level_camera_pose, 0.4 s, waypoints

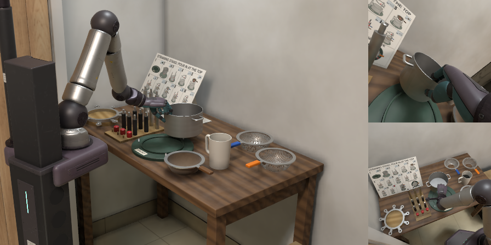R -71 812 2120, 40 91 12, 88 -42 23, 0, tips 13 39 124, 23 52 125, 6 55 126, -10 42 57, -22 41 51. Base. Camera 937, 0 36 93, 100 -1 0
R482703780540591512588458523000t500500500i500500500m500500500r500500500l500500500 B500500500

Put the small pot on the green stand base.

R463705767540591511589458520000t504520492i499491496m500490495l501500500
